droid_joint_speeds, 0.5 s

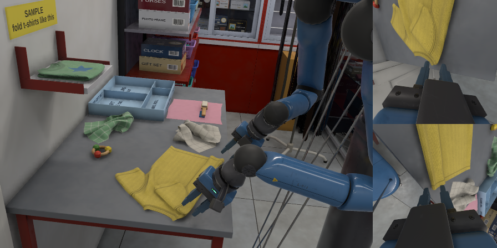R joints -58 -35 133 -34 -90 -15, 275 -138 872, 54 -19 -82, 77 -27 57, 28. L joints -6 -29 130 8 -67 -104, 378 155 871, 54 -19 -82, -77 27 -58, 28. Torso joints 701. Base. Camera 366 850 1443, 6 -90 -43, -99 -9 7

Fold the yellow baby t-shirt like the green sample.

[0.48, 0.09, 0.08, 0.23, 0.04, -0.50, 0.67, -0.12, 0.27, -0.04, -0.10, -0.36, 0.15, 0.65, 0.000, 0.000, 0.000, 0.000]
